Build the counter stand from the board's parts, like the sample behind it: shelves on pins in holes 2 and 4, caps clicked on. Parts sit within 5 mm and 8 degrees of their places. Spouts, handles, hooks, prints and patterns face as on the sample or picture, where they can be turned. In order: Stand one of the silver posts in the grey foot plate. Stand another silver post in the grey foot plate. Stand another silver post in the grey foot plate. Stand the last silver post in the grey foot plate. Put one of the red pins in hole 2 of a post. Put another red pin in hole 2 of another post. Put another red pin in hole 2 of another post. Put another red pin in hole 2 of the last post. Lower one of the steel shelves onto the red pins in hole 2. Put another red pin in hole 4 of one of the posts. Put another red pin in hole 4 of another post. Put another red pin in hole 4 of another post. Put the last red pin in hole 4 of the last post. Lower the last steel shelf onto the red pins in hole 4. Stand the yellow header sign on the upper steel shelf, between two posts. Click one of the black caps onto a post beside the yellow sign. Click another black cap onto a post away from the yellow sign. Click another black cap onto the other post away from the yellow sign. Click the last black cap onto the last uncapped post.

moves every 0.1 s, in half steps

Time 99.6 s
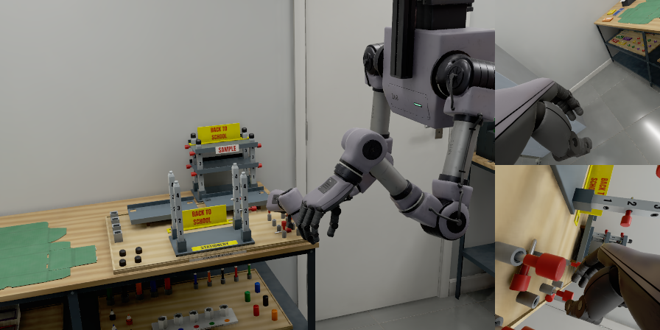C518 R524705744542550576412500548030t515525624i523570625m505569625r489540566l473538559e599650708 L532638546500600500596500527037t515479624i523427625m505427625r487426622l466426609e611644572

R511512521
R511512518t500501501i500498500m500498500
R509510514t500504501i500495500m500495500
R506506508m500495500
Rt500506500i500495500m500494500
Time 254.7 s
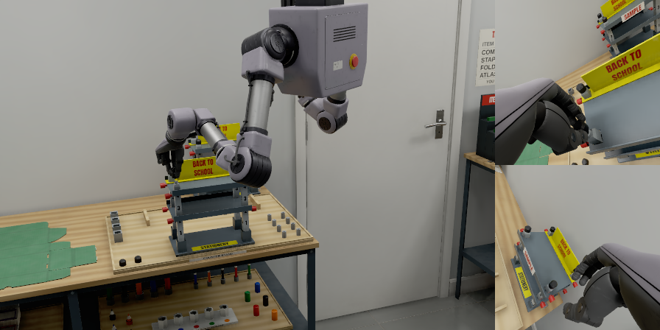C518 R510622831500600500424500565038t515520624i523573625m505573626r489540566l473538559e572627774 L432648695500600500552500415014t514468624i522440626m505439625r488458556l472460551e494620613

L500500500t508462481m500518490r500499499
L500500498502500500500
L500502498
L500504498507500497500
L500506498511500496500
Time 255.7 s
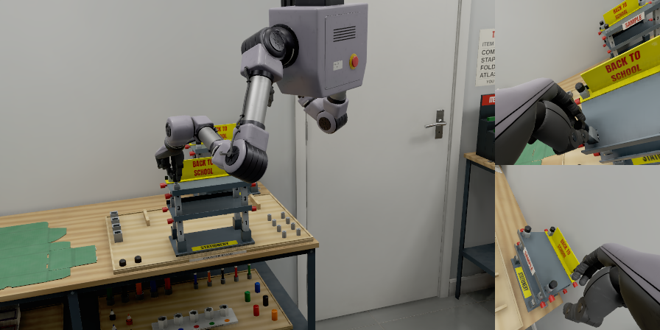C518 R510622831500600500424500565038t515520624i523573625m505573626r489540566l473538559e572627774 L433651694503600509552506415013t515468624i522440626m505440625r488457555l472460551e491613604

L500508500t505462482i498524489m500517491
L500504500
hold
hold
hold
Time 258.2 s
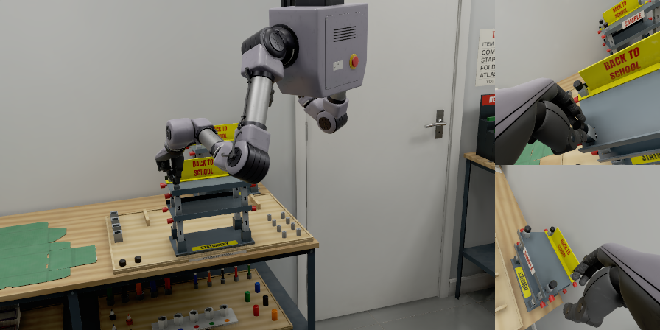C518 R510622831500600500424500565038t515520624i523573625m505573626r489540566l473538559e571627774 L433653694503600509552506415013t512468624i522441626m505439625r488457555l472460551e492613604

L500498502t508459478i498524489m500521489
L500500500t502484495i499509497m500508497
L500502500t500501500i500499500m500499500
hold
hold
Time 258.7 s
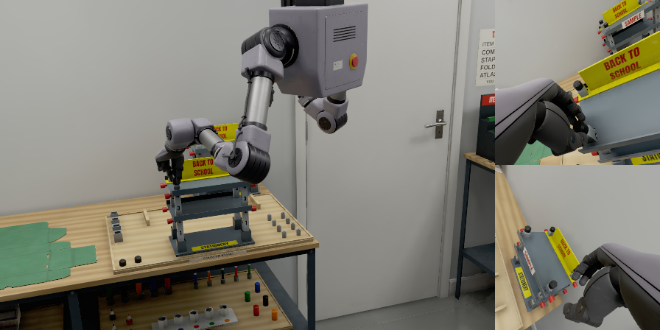C518 R510622831500600500424500565038t515520624i523573625m505573626r489540566l473538559e571627774 L433653694503600509552506415018t512471624i522439626m505437626r488457555l472460551e493614605

L500496498t500500499i500500499m500499500
L498490498t500502499i500498499m500497499
L498476498t501505499i501493499m500494499r500501503l500501502
L498468498t503507500i501489499m500491499r500501505l500501504
L491468492500498500500t503507501i501490500m500491501r500501505l501502505
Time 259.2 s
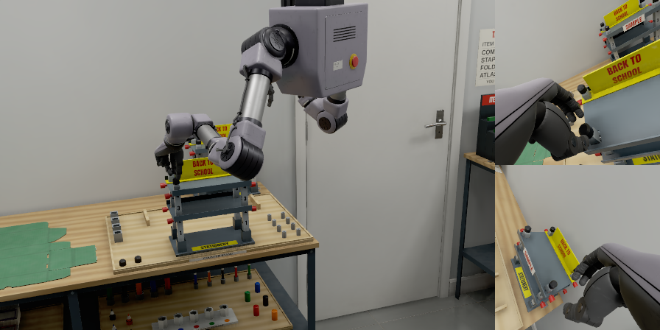C518 R510622831500600500424500565038t515520624i523573625m505573626r489540566l473538559e572627774 L432648693503600509552506415032t514476624i523430625m505429625r488458559l473461554e488610601

L482478488498496500500t502504501i500495500m500495501r500501505l500501505
L469502482496496497500m500499500r500501505l500501504
L459530480497494493500i500501500m500502500r500501504
L451554478500494492500r500501503
L447572478498494489500l500500501
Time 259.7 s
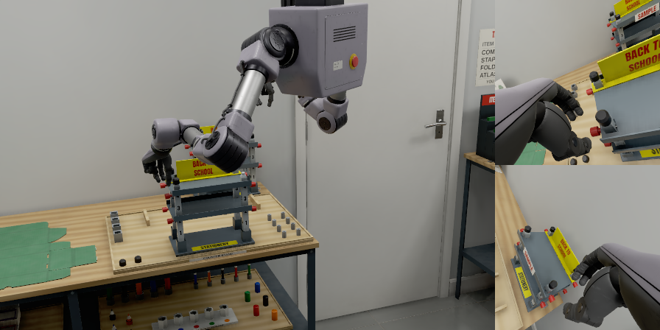C518 R510622831500600500424500565038t515520624i523573625m505573626r489540566l473538559e572627774 L422654688508599507556501417037t515479624i523428625m505427625r489459565l473463559e479602597

L443580477498494491500r500501501
L445578481498494491500
L443580481497492493500
L441580481496492497500
L442578483496490499500
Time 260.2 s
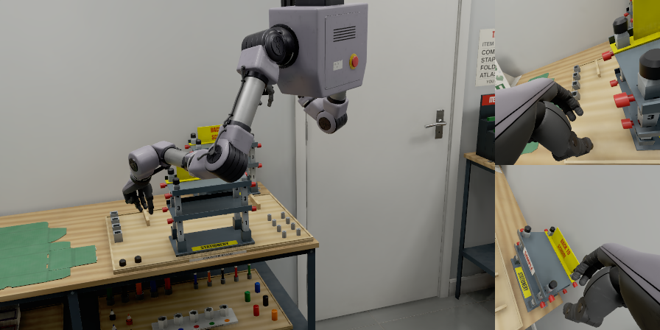C518 R510622831500600500424500565038t515520624i523573625m505573626r489540566l473538559e571627774 L406676682515599505562495422036t515479624i523428625m505428625r489460566l473463560e478614611

L440578484498488502500
L441578487499488506500
L445580490499490508500
L449580490498490512500
L453574491495490515500
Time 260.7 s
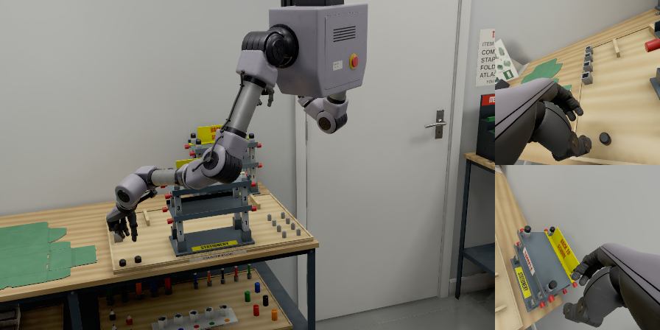C518 R510622831500600500424500565038t515520624i523573625m505573626r489540566l473538559e571627774 L392696680510599506569498428036t515479624i523428625m505428625r489460566l473463560e474622628

L461566489493492515500
L469554492491496513500
L479536494492498511500
L491518496495498507500
L496508497
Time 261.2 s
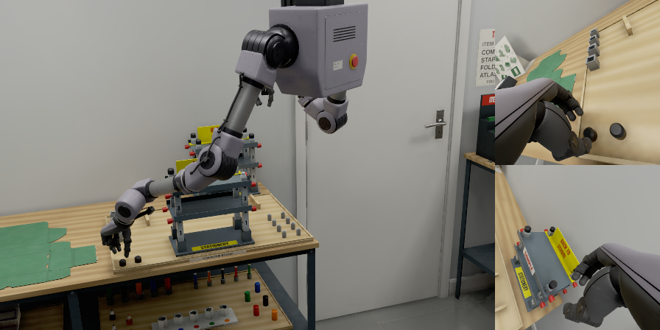C518 R510622831500600500424500565038t515520624i523573625m505573626r489540566l473538559e571627774 L385709677500600500572500431036t515479624i523428625m505428625r489460566l473463560e470624640

hold
hold
hold
L500504498
L500510498
L500518498
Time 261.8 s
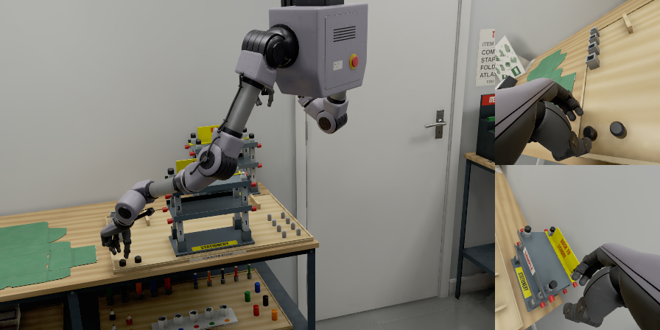C518 R510622831500600500424500565038t515520624i523573625m505573626r489540566l473538559e571627774 L385710677500600500572500431036t515479624i523428625m505428625r489460566l473463560e470624641

L500524500
L498526500
L500524500t500498500i500501500m500502500
L500516500t500495500i500504500m500505500
L500510500i500504500m500505500
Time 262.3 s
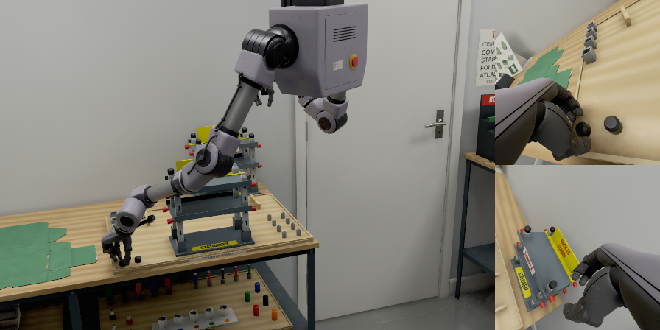C518 R510622831500600500424500565038t515520624i523573625m505573626r489540566l473538559e571627774 L385716677500600500572500431033t515477624i523429625m505430626r489460566l473463560e467623646

L500504500t500495500i500504500m500506500
L500502500t500496500i500504500m500506500
Lt500496500i500504500m500506500
Lt500496500i500504500m500506500
Lt500496500i500504500m500506500
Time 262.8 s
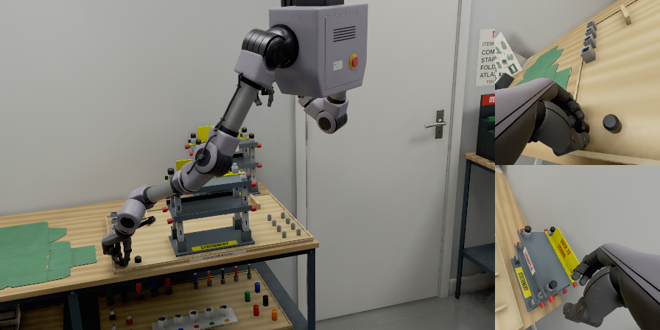C518 R510622831500600500424500565038t515520624i523573625m505573626r489540566l473538559e571627774 L385717677500600500572500431019t515471625i522436625m505438626r489460566l473463560e467623646

Lt500501500i500505500m500501499
Li500505500
L500494498t500496499i500500499m500503499
L500486500t502481495i500505498m500510497r500500498l500500499
L500474500t503470489i499510496m500515494r500500497l500500497
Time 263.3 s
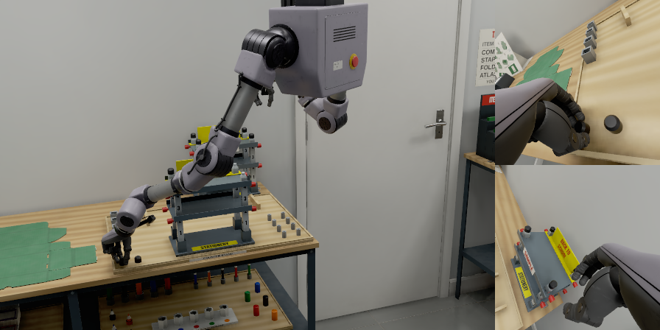C518 R510622831500600500424500565038t515520624i523573625m505573626r489540566l473538559e572627774 L385715677500600500572500431016t515471624i522439625m505440626r489460566l473463559e468623645

L502462502498502500500t503470489i499513496m500515493r500500497
L507444507498506500500m500516492r500500497l500500497
L511430516498512498500i499514495m500517492r500500497l500500498
L519422526498520498500t503470487i499515494m500518491r500500497l500500498
L528418534498528498500t504466484i499517493m500519489r500500497l500500498
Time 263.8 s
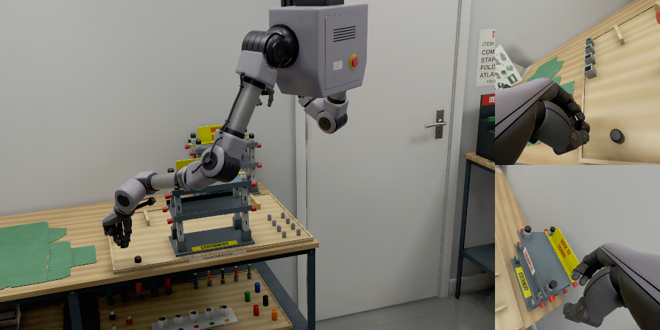C518 R510622831500600500424500565038t515520624i523573625m505573626r489540566l473538559e572627774 L387699681501600498565498424014t515469624i522439625m505440626r489460561l473463555e473624635

L538418538498532498500t504463482i499518493m500521489r500499497l500499498
L543416541498534498500m500521488l500499498
L547418542500534498500r500499498l500499498
L552420538500534498500r500499498l500499498
L554422535499534496500
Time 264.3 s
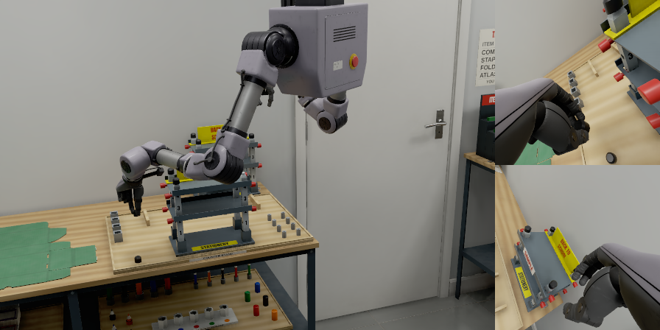C518 R510622831500600500424500565038t515520624i523573625m505573626r489540566l473538559e572627774 L400676691500600496539497408014t515468624i522439625m505440626r488459557l473461552e475621626

L555422533499534494500
L557418531501536494500
L560420528501536494500
L565424525503536494500
L571430524505536497500
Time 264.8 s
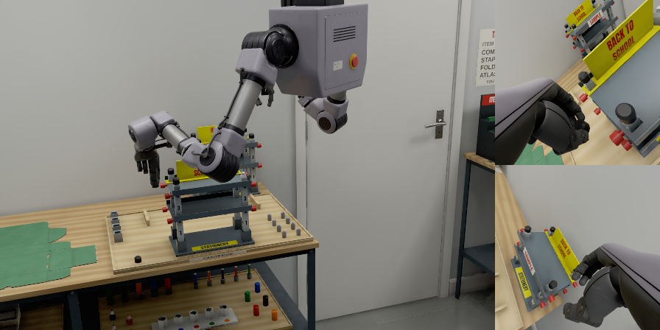C518 R510622831500600500424500565038t515520624i523573625m505573626r489540566l473538559e572627774 L414657698502600496511495401013t515468624i522439625m505440626r488458556l472461551e472617621

L578440517502536498500
L577456511502532498500
L570472505502528500500
L563484502500522500500
L542494502500514500500
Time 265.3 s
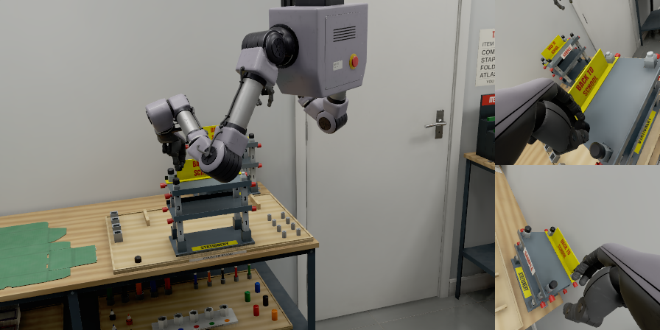C518 R510622831500600500424500565038t515520624i523573625m505573626r489540566l473538559e571627774 L436644701500600497480497402013t515468624i522439625m505440626r488458556l472461551e475617617

L522500500500508500500
hold
hold
L500500500500500498500
L500500500
